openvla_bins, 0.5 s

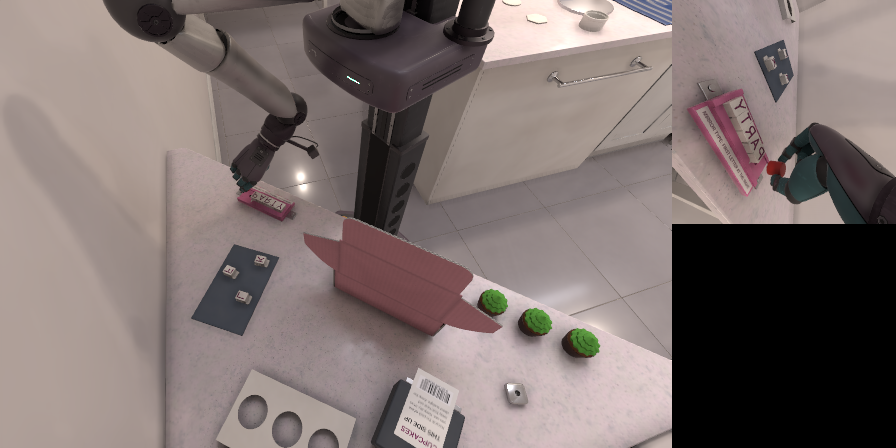R -244 -107 838, -55 31 77, -31 78 -54, 8, tips 16 29 124, 16 60 126, 7 45 63, -10 43 56, -22 42 51. Base. Camera 693, 1 -57 -82

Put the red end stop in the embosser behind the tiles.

131 134 134 128 128 128 0 128 128 128 128 128 128 128 128 128 128 128 128 128 128 128 128 128 128
